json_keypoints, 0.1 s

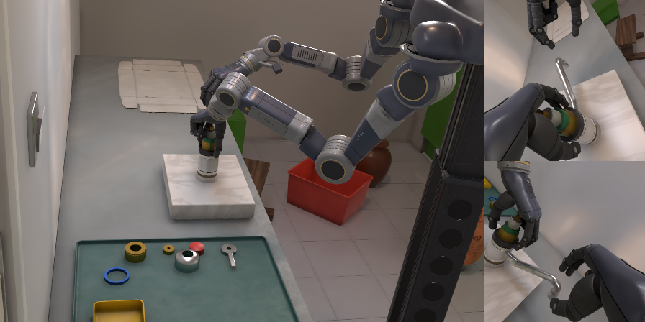R 548 -209 201, 27 21 -94, 74 57 34, 46, tips 15 17 124, 24 77 125, 7 77 125, -10 40 66, -21 39 60. L 534 -38 147, 0 1 -100, -57 82 1, 60, tips 15 -9 124, 24 -84 126, 7 -84 125, -10 -40 64, -21 -39 58. Base. Camera 375 1434 884, 4 -89 -46, -99 -11 11
{"right": {"points": [515.4, -234.3, 313.3, 523.7, -228.0, 189.4, 572.5, -190.4, 211.9], "thumb": [15.1, 16.6, 124.0], "index": [23.6, 77.0, 125.2], "middle": [6.5, 77.3, 125.3], "ring": [-9.8, 40.4, 66.1], "little": [-21.1, 39.0, 59.7]}, "left": {"points": [534.1, -38.8, 267.5, 511.2, -4.9, 147.8, 556.7, -70.5, 147.1], "thumb": [14.8, -9.3, 124.4], "index": [24.1, -84.0, 125.7], "middle": [6.6, -84.1, 125.4], "ring": [-9.7, -40.2, 64.4], "little": [-21.2, -39.4, 58.0]}, "base": [0.0, 0.0, 0.000]}

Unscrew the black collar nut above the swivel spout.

{"right": {"points": [515.5, -234.2, 313.3, 523.7, -227.9, 189.3, 572.7, -190.2, 211.9], "thumb": [15.1, 15.7, 124.4], "index": [23.3, 77.1, 125.3], "middle": [6.5, 77.1, 125.3], "ring": [-9.9, 40.5, 66.6], "little": [-20.8, 38.7, 60.2]}, "left": {"points": [534.7, -37.8, 267.5, 530.6, 1.3, 147.6, 538.4, -76.0, 147.3], "thumb": [14.7, -11.3, 124.4], "index": [24.1, -82.5, 125.7], "middle": [6.6, -82.1, 125.4], "ring": [-9.7, -40.2, 65.7], "little": [-21.5, -39.0, 59.1]}, "base": [0.0, -0.1, 0.000]}
